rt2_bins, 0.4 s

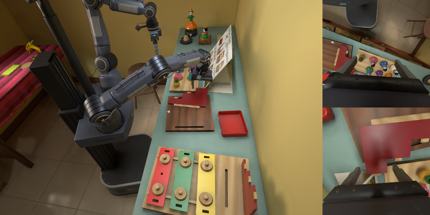R 623 41 879, 2 2 -100, -93 36 -1, 94. L 381 250 1081, 0 0 -100, 0 100 0, 110. Base. Camera 361 -833 1670, -1 69 -72, 99 -11 -12

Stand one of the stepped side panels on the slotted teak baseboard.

0 129 128 115 128 128 128 37 128 128 128 128 128 128 0 128 128 128
